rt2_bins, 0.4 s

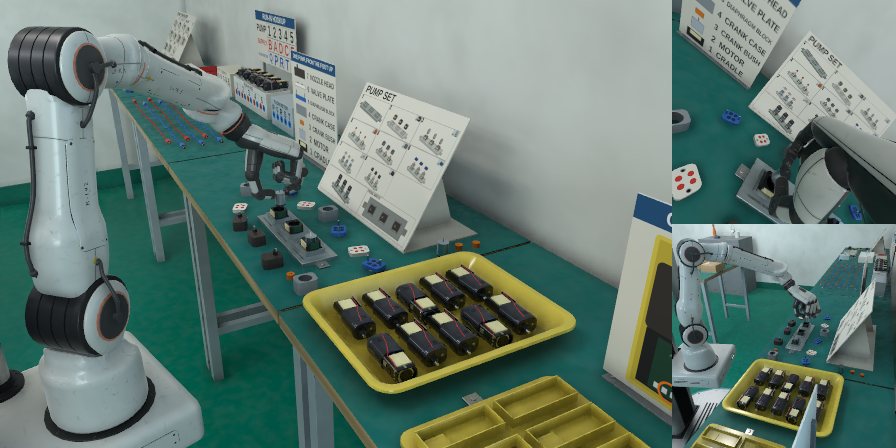R 589 217 62, 4 -6 -100, 97 -25 6, 8, tips 25 46 154, 25 85 156, 9 64 90, -14 60 80, -31 59 73. Base. Camera -145 -846 585, 59 69 -42, 76 -65 -2

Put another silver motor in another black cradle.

0 127 128 127 128 128 128 255 128 128 128 128 128 128 128 128 128 128 128 128 128 128 128 128 128 128
